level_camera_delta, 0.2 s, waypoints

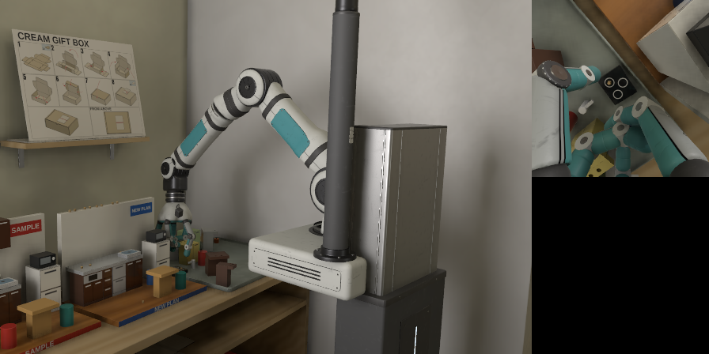R -261 466 1627, 4 98 -21, -78 16 61, 47, tips 0 -49 147, -13 3 121, 10 20 135, -9 21 135, 20 7 93. Base. Camera 534, 0 14 99, 100 -3 0

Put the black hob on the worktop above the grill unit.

R495516499499504499501t500500500i498502498m500500500r500500500l500499501 B500500500
